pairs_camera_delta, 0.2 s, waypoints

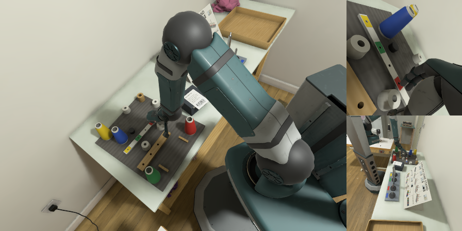R -70 35 916, 21 33 92, -91 -27 31, 51, tips 15 14 124, 21 80 125, 4 80 125. Base. Camera 1636, -11 -54 -83

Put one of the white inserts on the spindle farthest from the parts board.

position x=+1 y=+3 z=+5 grip=+1 thumb thumb_x=+0 thumb_y=+0 thumb_z=+0 index index_x=+0 index_y=+0 index_z=+0 middle middle_x=+0 middle_y=+0 middle_z=+0 | base forward=+0 left=+0 turn_left=+0.0
